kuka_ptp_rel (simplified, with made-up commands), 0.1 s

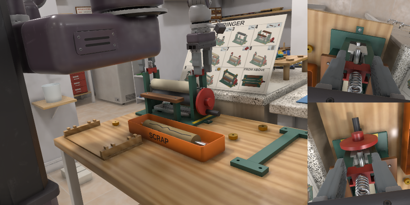R joints -13 38 31 76 1 34 -68, 492 -85 188, 0 1 -100, -99 16 0, 43. L joints 2 58 0 84 0 39 -102, 543 209 188, -1 0 -100, 98 -18 -1, 43. Torso joints 863. Base. Camera -287 -520 324, 73 63 -26, 63 -77 -10

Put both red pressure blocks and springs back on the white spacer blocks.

R: PTP_REL {A1 0.00, A2 0.48, A3 0.08, A4 -0.27, A5 0.01, A6 -0.28, A7 -0.01}
R: GRIP(32.7)
L: PTP_REL {A1 0.06, A2 0.41, A3 0.08, A4 -0.28, A5 0.00, A6 -0.20, A7 -0.06}
L: GRIP(32.8)
